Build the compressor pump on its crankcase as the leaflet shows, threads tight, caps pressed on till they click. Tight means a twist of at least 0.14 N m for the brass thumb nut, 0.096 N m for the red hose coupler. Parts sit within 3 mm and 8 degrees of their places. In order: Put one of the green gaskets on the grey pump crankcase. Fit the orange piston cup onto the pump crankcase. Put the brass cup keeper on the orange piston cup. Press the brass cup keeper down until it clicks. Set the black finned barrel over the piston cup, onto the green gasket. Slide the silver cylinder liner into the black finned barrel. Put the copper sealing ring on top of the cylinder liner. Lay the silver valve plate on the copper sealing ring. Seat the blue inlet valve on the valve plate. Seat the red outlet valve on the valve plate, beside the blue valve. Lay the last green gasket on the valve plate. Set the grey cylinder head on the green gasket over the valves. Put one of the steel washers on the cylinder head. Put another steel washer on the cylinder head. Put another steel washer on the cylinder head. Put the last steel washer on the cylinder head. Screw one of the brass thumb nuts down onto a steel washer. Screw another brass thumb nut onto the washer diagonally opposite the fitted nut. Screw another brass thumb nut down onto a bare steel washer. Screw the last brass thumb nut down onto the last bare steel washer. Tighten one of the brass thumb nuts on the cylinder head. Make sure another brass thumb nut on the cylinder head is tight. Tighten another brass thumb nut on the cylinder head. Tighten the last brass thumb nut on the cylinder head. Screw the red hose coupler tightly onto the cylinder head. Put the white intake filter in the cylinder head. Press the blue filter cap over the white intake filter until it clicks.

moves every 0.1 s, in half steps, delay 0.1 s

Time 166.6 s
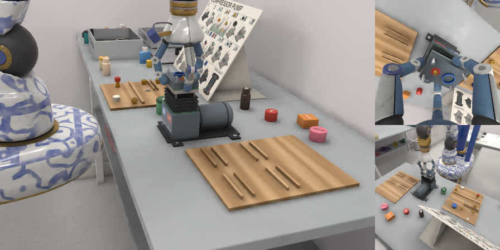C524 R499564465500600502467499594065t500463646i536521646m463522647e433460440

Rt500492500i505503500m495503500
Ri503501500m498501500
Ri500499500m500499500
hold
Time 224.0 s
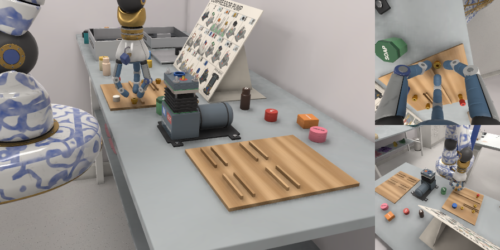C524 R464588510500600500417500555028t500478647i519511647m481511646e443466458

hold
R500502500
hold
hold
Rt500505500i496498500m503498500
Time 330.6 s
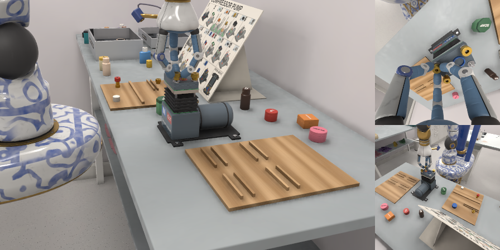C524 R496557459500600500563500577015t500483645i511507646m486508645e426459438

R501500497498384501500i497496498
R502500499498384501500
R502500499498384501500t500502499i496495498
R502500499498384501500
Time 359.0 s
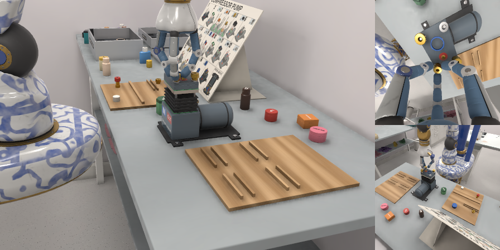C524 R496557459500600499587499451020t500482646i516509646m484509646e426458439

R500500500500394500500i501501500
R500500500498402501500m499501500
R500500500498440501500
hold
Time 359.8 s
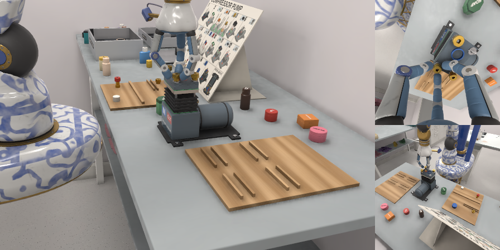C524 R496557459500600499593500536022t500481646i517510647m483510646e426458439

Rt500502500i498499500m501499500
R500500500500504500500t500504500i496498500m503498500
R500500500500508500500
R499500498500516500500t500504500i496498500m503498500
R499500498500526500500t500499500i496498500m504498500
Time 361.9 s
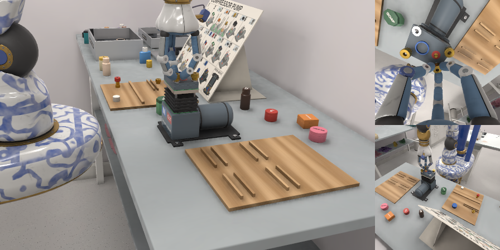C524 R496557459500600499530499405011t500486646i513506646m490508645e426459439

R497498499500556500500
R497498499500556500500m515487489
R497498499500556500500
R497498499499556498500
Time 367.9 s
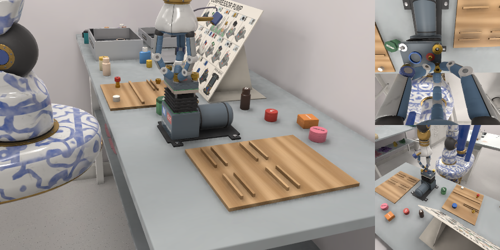C524 R496557459500600499476499403011t500486646i513506646m489506646e425458439

R499496498500556500500
R497498499499556498500
R497498499499556498500
R497498499500556500500
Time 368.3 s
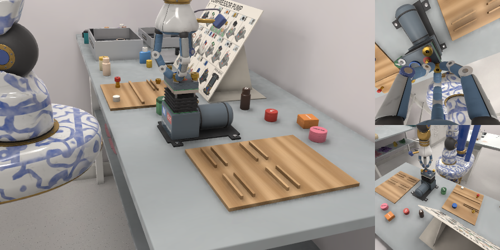C524 R496557459500600499437499422011t500486646i513505646m489507646e425458439

R497498499500554500500t501518490i476492486m517487488
R497496499500534500500
Rt501517490i475495486m515485488
R497498499
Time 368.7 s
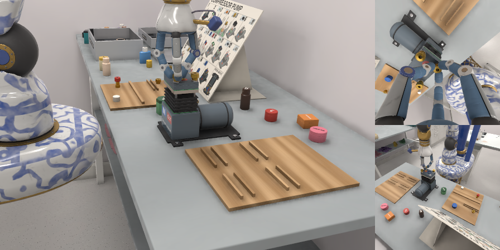C524 R496557459500600499414500449011t500486646i514503646m491509646e425458439

Rt501517490i475496486m515484488
Rt501513493i483494490m512489491
Rt500505498i493499497m504496497
Rt500499500i501500500m500501500
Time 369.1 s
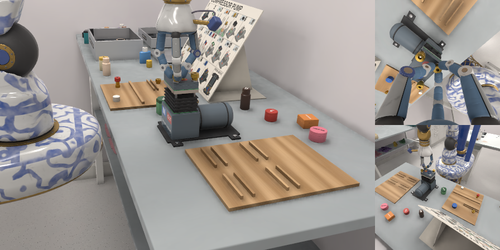C524 R496557459500600499413500450011t500486646i514503646m490508646e425458439

Rt500499500i501501500m499501500
Rt500499500i501501500m498501500
Rt500499500i501502500m498501500
Rt500495499i504504499m494503500
Rt500494499i504507499m494502500
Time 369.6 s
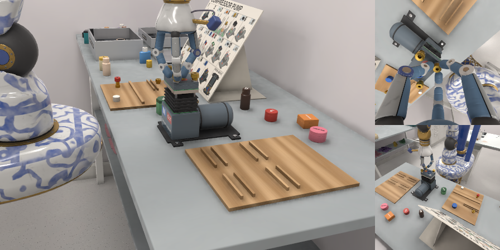C524 R495557459500600499414500450018t500483647i517504647m488510646e425458439

Ri503506500m494501500
Rt500498501i501504501
Rt500500501
hold
R500496500
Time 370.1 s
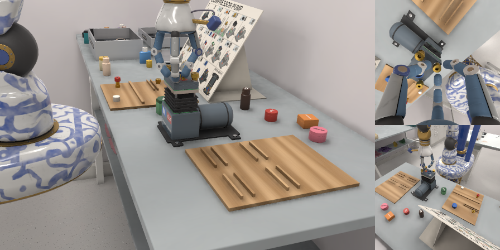C524 R495557459500600499414500450028t500477646i520510646m482511646e425458439

R501478502
R498462505500494500500
R496466520500464500500i499501500
R495480537500432500500
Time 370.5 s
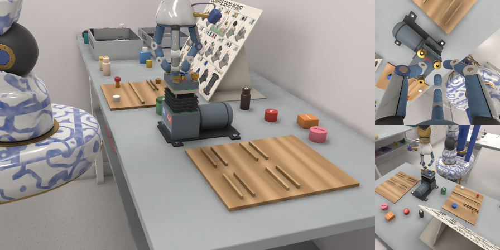C524 R495554459500600499414500449028t500478647i520510647m482511646e423458439

R492492550499414503500
R492498554499404503500
R491500557501402502500
R490500555500402500500
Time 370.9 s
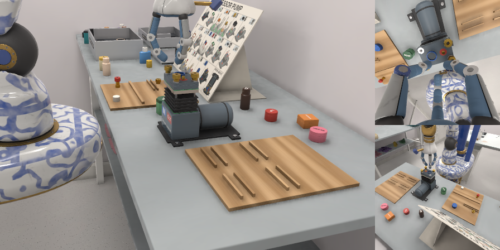C524 R494550468500600499452499412028t500478647i519511647m482511646e424458440

R490502555500402500500
R490504555501402502500
R492506554501402502500
R492508554501402502500
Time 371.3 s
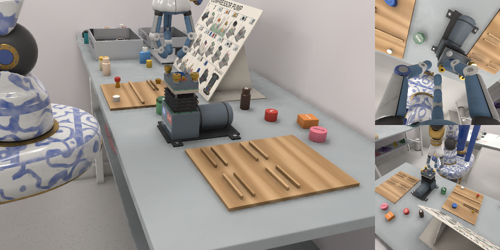C524 R491551480500600498526498404028t500478647i519511647m482511646e427459442

R490512555501402502500
R491514557502400499500
R491516557502402499500
R491520557501402502500
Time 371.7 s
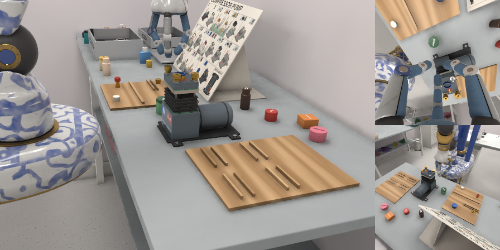C524 R489553494500600499590499457028t500478647i519511647m482511646e431460446

R491522557501402502500
R490524555500402500500
R490524555500402500500
R491524557500402500500
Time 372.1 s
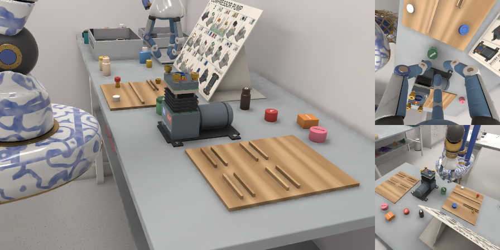C524 R487558507500600499595500531028t500478647i519511647m482511646e438462451

R491524557502402499500e541518519
R490522555503402501500
R492522554501402502500
R490524555500402500500
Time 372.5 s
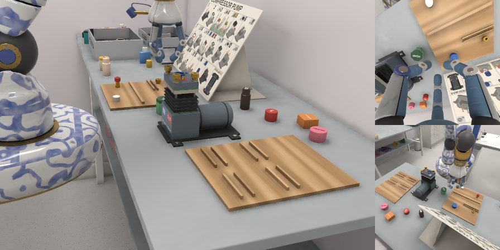C524 R484563520500600499547501588028t500478647i519511647m482511646e447467456

R490524555500400500500
R490524555500400500500
R490524555502402499500
R490524555502402499500
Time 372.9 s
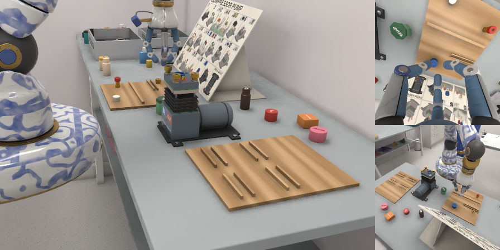C524 R482569532500600499473501596028t500478647i519511647m482511646e457473462

R490524555500402500500
R491526557500402500500
R491524557500402500500
R491522552502404499500
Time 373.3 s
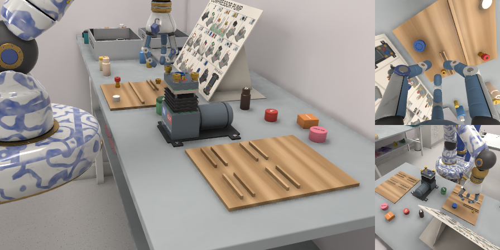C524 R480574545500600499414500551028t500478647i519511647m482511646e465483470

R490522551503408501500
R490520546500416500500e521550532
R492516536500436500500
R496512524502456499500
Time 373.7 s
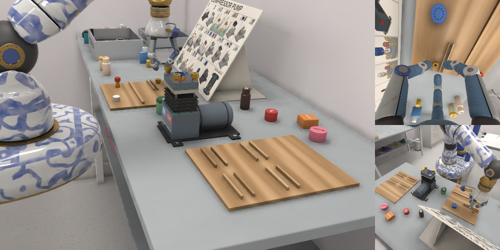C524 R478579555499600499400499491028t500478647i519511647m482511646e470494478

R499506512502476499500
hold
hold
hold
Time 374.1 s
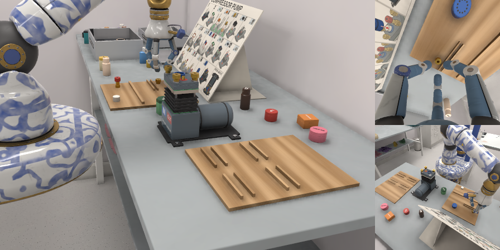C524 R477581560500600499407500463028t500478647i519511647m482511646e471498481

R500512500
R501526502502500499500
R501534502
R500538500
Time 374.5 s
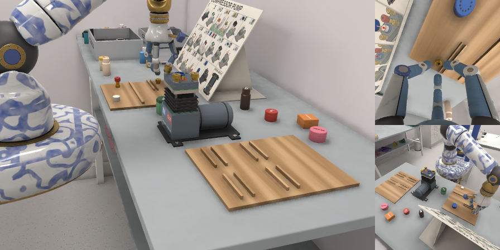C524 R477584560500600500407500463028t500478647i519511647m482511646e472499481

R500534500
R500524500
R499512498
R499504498
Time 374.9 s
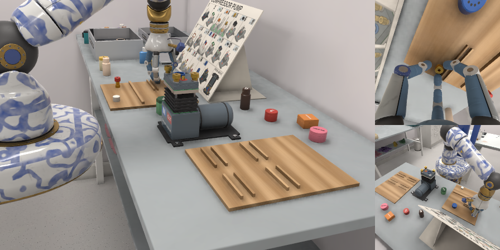C524 R477591560500600500407500463028t500478647i519511647m482511646e473501483

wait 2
Rt500506500i496497500m503497501
hold
Rt500506500i496497500m504497500
Rt500506500i495497500m505497500
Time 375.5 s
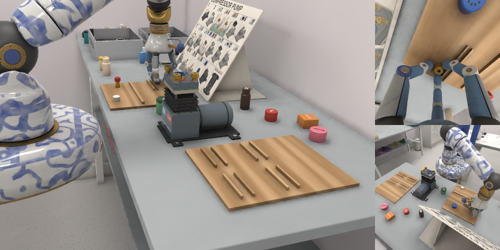C524 R477592560500600500407500463022t500482647i517510647m483510647e473501482

Rt500506500i495497500m505497500
Rt500506500i495497500m505497500
Rt500502499i497499499m503499499
Rt500505496i492496495m508496495
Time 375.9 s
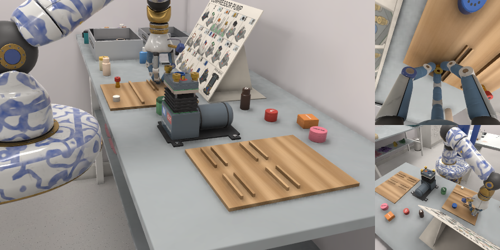C524 R477592560500600500407500463014t500487648i514508648m486508648e473501482

Rt500509494i487493492m513493492
Rt500511494i485492491m516492491
hold
hold
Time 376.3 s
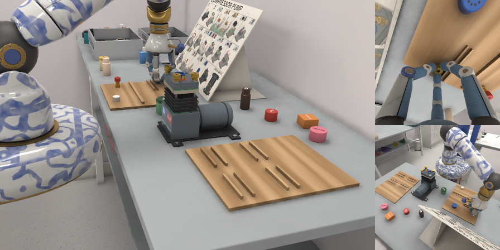C524 R477592560500600500407500463012t500488646i513507647m487507647e473501482

R502478499
R502456495500502500500
R506444475500504500500
R513440452500506500500
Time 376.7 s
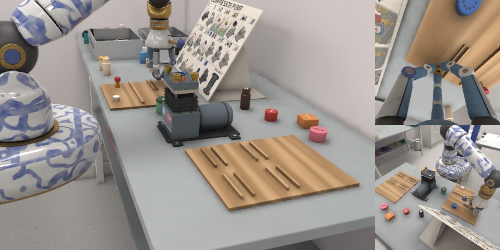C524 R477587559500600500407500463012t500488646i513507646m487508647e472499481

R520446427500508500500
R524458412498510501500
R526462407498512501500
R528464406498512501500e493456417
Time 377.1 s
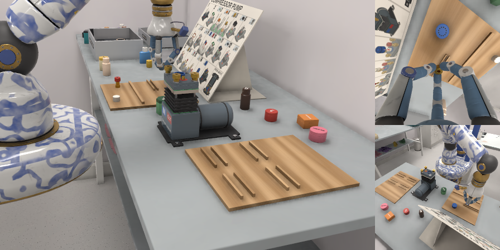C524 R481577547501600501405501468012t500489646i513507646m487508647e471487467

R525464405499512503500i485494492m515491491
R528462406499512503500
R526462407498512501500
R525464405498510501500
